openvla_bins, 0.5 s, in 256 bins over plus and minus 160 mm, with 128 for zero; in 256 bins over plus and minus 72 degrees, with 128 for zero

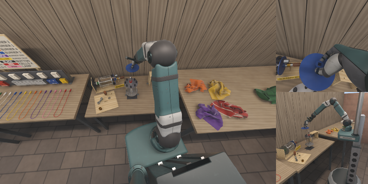R -52 -248 882, -37 46 80, 22 -80 56, 14, tips 15 27 124, 16 67 125, 7 45 63. Camera 926, 0 -58 -82

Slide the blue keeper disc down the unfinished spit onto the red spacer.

117 189 90 129 124 121 0 128 128 128 128 128 128 128 128 128
